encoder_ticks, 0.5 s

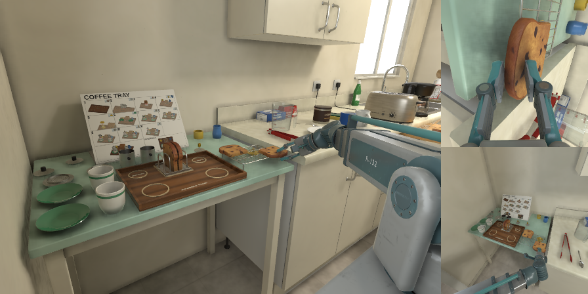R joints 42 83 43 43 53 -54 -162, 641 -332 46, 82 13 -56, 55 9 83, 24. Torso joints 616. Base. Camera 20 427 398, 77 -55 -33, -58 -82 1
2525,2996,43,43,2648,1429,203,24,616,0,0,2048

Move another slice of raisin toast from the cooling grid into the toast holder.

2520,3027,44,44,2630,1414,235,17,616,0,0,2048
